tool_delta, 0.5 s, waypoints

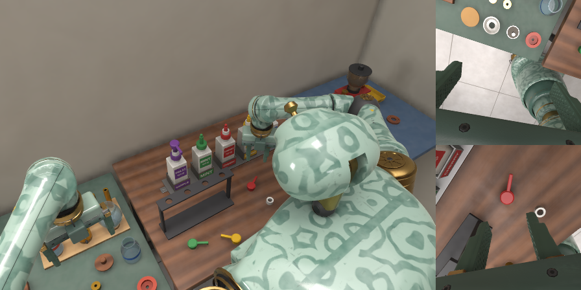R 144 829 773, -1 100 1, 100 1 -8, 45. L -274 664 361, 1 100 0, 79 0 61, 110. Base. Camera 993, 1 71 71, 100 -2 0

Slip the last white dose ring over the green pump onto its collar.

R436566597500499489500 L500500500500500500500 B500500500
